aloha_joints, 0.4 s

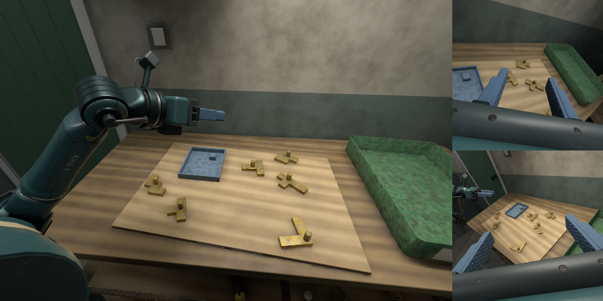R joints 79 81 -45 96 -38 69 -38, 447 -310 411, 43 85 -30, 89 -46 -4, 110. L joints 30 53 -1 136 -121 73 36, 472 233 284, 84 -39 -37, -33 -92 23, 58. Torso joints 363. Base. Head 23 35. Camera 110 35 469, 76 33 -57, 39 -92 0
[0.530, 0.932, -0.024, 2.365, -2.112, 1.268, 0.635, 0.53, 1.386, 1.408, -0.780, 1.673, -0.671, 1.211, -0.666, 1.00, 0.363, 0.000, 0.000, 0.000, 0.406, 0.602]

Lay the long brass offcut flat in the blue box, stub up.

[0.737, 0.656, -0.526, 2.294, -2.682, 1.494, 0.854, 0.32, 1.387, 1.408, -0.780, 1.672, -0.671, 1.211, -0.666, 1.00, 0.363, 0.000, 0.000, 0.000, 0.404, 0.602]
